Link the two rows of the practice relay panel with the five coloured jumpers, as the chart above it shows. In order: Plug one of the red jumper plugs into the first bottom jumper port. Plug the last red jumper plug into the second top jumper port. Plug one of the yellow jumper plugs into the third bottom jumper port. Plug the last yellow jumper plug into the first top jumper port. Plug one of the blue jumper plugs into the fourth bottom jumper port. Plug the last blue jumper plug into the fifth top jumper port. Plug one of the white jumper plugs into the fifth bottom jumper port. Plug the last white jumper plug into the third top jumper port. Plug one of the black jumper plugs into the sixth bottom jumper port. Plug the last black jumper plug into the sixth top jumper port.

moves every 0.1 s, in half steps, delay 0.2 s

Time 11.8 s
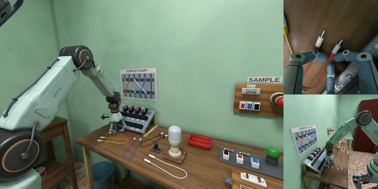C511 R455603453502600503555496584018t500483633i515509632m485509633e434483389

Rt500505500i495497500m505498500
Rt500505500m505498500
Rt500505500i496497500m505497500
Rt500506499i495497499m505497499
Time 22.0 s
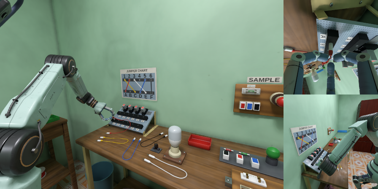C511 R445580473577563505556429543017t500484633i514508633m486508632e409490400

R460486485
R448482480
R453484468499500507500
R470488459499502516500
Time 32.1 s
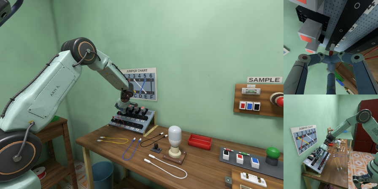C511 R459571482467568565438537431000t500495632i507503633m496504633e442479380

R505518510
R505522510
R506528511i473485471
R508526512m524484472
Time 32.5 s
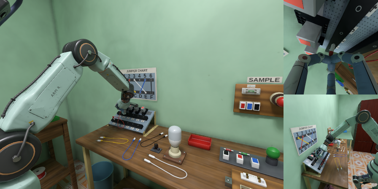C511 R460573483467568566438537431000t500495632i507503633m496504633e443481382

R509530514
R509532514t500519484
R508530512497500500500
R505522510
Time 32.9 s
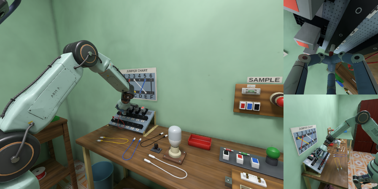C511 R460573483468568566438538431000t500496631i507504632m496505632e443481382

R503512506
R501504501
R500498500
R499494499
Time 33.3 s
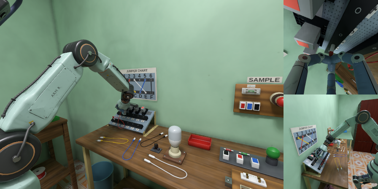C511 R460573483468569565438537431000t500495632i507504633m496504633e442480382

R497494497
hold
R499496499i473485470m524484471
Rt500520482
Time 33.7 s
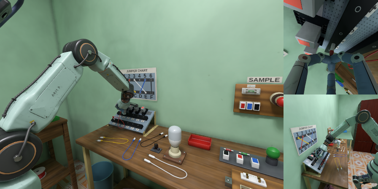C511 R459573482467569565438537430000t500495632i507503634m496504633e442480381

hold
Ri473485471m523484472
Rt500513488i479489479m517488480
Rt500501496i493497492m504496493
Rt500492499i504503498m493502499
Rt500491500i505505499m491504500
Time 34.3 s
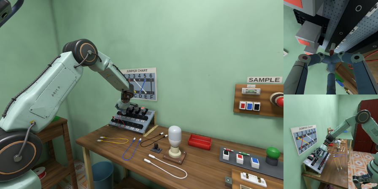C511 R459572482467568565438537430000t500495632i507503634m496504633e442480381

Rt500491501i505505499m490505501
Rt500496501m495503501
Rt500500501i501501501m499501501
R501500499t500498501i502501501m498501501
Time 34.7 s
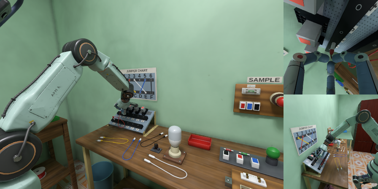C511 R459572482467568565438537430014t500485632i513508632m487508632e442479381

R503496497t500498500m498501500
R504494493
R508490483
R511486470
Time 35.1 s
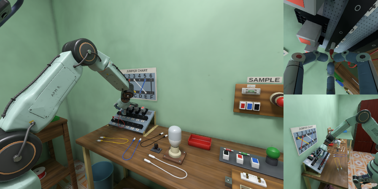C511 R460572482467568565438537430017t500483633i514509633m486508633e442479380

R516482455
R517482448500498500500
R513484450501492490500
R505490456499482480500
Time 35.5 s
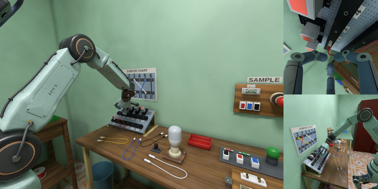C511 R462568474468568565438537431018t500483632i514509633m485509633e441475375

R495498461500472470500
R487504461500462462500
R483508463501456457500
R481512464501452455500
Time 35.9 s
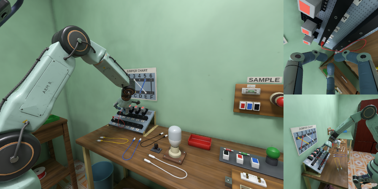C511 R463567464470573561458547423018t500483632i514509633m485509632e438470369

R480514466498450458500
R479514467497448459500
R477516468497446459500
R477516471495446461500
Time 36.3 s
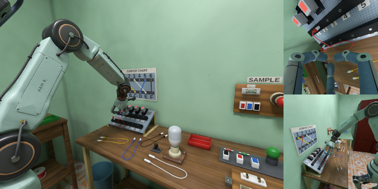C511 R459570456475582551505553416018t500483632i514509633m485509633e434467366

R475518471495444463500
R475520471494442465500
R476520473491442468500
R476520473492442471500
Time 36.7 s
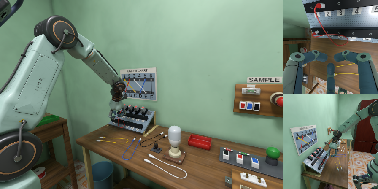C511 R454574449481590539554543428018t500483632i514509633m485509633e430465364

R475522474492442473500
R475522474490440475500
R476524476489440476500
R476526476488438478500
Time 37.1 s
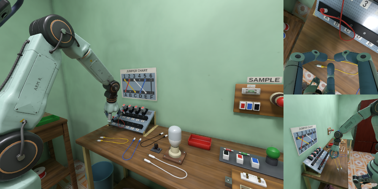C511 R448579442487596526588523459018t500483632i514509633m485509633e428465364

R475528477486438479500
R475530480486438482500
R478530483487442485500
R482532484487446488500
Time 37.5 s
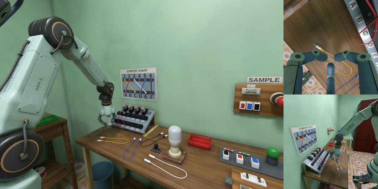C511 R443585437494599512600505504018t500483632i514509633m485509633e426466367

R488530489488456492500
R494522495491470495500
R497512497494484497500
hold
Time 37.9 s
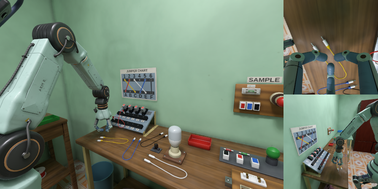C511 R440591433499600502592500540018t500483632i514509633m485509633e426468372

hold
R503516497
R504534496500498500500
R503542497
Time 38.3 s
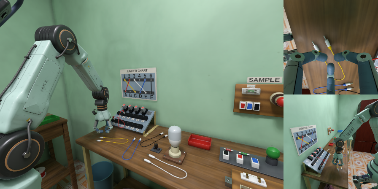C511 R440592433500600500590500544018t500483632i514509633m485509633e426469373

R501540499
R501530499
R501522501t500505500i496497500m504498500
R500512500
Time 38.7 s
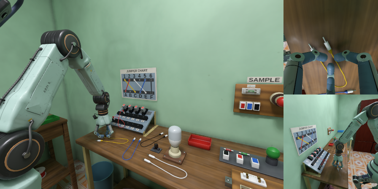C511 R441602432500600500589500545018t500483632i514509633m485509633e428472378

R500504500t500505500i495497500m504497500
Rt500504500i495497499m504497500
Rt500504500i495497499m504497500
R500500500500498500500t500504500i495497500m504498500
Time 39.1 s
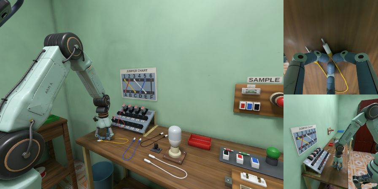C511 R441603432500600500589500545009t500488632i510506633m489507633e428473379

Rt500505500i495497500m505498500
Rt500505500i495497499m505498500
Rt500505499i494496498m505497499
Rt500506499i498499498m506497498
